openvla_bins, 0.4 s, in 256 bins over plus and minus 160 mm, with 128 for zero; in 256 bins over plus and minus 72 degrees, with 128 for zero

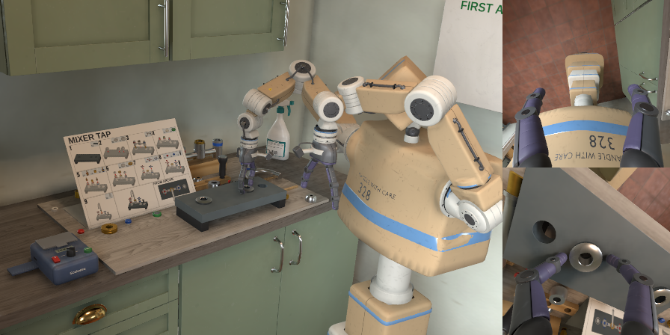R -16 64 2003, -5 93 36, -35 32 -88, 62, tips 0 -39 146, 0 39 146. L 178 68 1513, -5 93 35, -46 -34 82, 126, tips 0 75 146, 0 -74 147. Base. Camera 864, 6 -93 -35

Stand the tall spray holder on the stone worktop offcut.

123 102 125 127 131 129 139 128 125 128 128 129 128 128 128 128 128 128 128 255 128 128 128 128 128 128 128 128 128
